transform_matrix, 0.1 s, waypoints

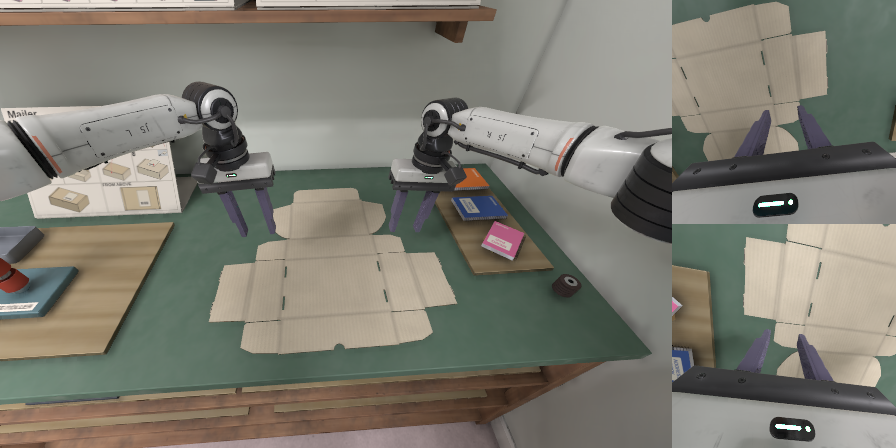R 607 -185 90, -1 9 -100, -4 100 9, 50. L 570 153 129, -1 -8 -100, -3 100 -8, 50. Base. Camera 152 -3 539, 72 -3 -69, -3 -100 0
right matrix: -0.999 -0.042 -0.015 0.607 -0.043 0.995 0.090 -0.185 0.011 0.090 -0.996 0.090; gripper: 0.050
left matrix: -0.999 -0.033 -0.007 0.570 -0.032 0.997 -0.075 0.153 0.010 -0.075 -0.997 0.129; gripper: 0.050
base: 0.000 0.000 0.000

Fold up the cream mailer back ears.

right matrix: -0.999 -0.043 -0.002 0.615 -0.043 0.995 0.087 -0.183 -0.001 0.087 -0.996 0.044
left matrix: -0.999 -0.039 0.001 0.599 -0.039 0.995 -0.088 0.170 0.002 -0.088 -0.996 0.060
